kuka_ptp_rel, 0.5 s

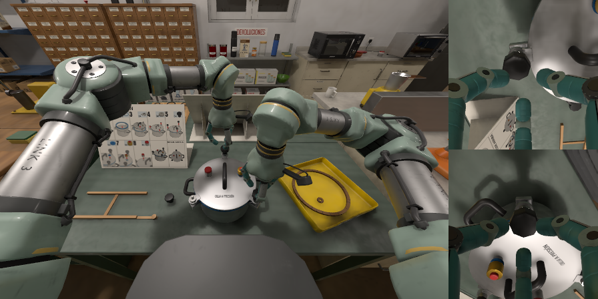R joints 89 29 -71 129 -128 132 123, 354 -101 191, 0 0 -100, -34 94 0, 33, tips 0 -25 145, 21 12 145, -21 13 145. L joints 109 8 -105 74 -100 101 -126, 549 5 201, 0 0 -100, -92 -39 0, 33, tips 0 24 145, 20 -14 146, -21 -12 146. Torso joints 326. Base. Head 0 42. Camera 111 -2 567, 74 0 -68, 0 -100 0

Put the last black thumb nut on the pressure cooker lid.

R: PTP_REL {A1 11.19, A2 0.19, A3 -5.93, A4 -6.80, A5 11.61, A6 -8.01, A7 -55.47}
R: GRIP(46.9)
R: SET_thumb({thumb_x 0.0, thumb_y -4.0, thumb_z 2.3})
R: SET_index({index_x 5.2, index_y 4.1, index_z 1.6})
R: SET_middle({middle_x -4.1, middle_y 1.5, middle_z 2.1})
L: PTP_REL {A1 0.42, A2 10.79, A3 2.72, A4 14.81, A5 -3.31, A6 1.50, A7 59.42}
L: GRIP(46.9)
L: SET_thumb({thumb_x 0.0, thumb_y 5.3, thumb_z 2.3})
L: SET_index({index_x 5.4, index_y -1.8, index_z 1.2})
L: SET_middle({middle_x -4.5, middle_y -2.6, middle_z 1.6})
